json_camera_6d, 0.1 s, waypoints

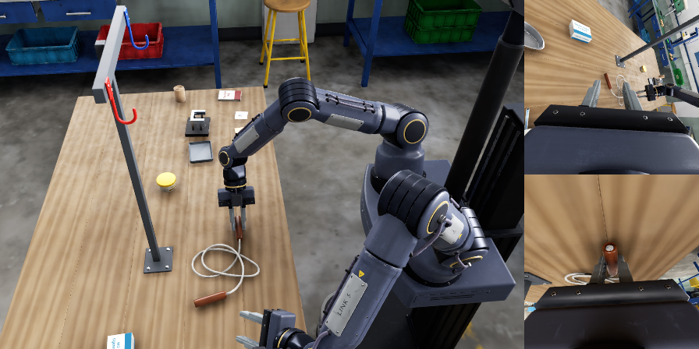R -74 161 1470, 6 97 22, 99 -8 7, 20. L -36 321 986, -66 -2 75, 14 -98 10, 41. Base. Camera 1953, 0 -72 -69
{"right": {"position": [-0.074, 0.161, 1.470], "rotation": [-0.090, -0.218, 0.972, 0.994, -0.079, 0.074], "gripper": 0.020}, "left": {"position": [-0.036, 0.321, 0.986], "rotation": [-0.735, -0.172, -0.656, 0.143, -0.985, 0.098], "gripper": 0.041}, "base": [0.000, 0.000, 0.000]}

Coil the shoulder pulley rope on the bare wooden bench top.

{"right": {"position": [-0.087, 0.168, 1.464], "rotation": [-0.350, -0.167, 0.922, 0.911, -0.291, 0.293], "gripper": 0.000}, "left": {"position": [-0.036, 0.321, 0.985], "rotation": [-0.734, -0.163, -0.660, 0.133, -0.986, 0.095], "gripper": 0.041}, "base": [0.001, 0.000, 0.001]}
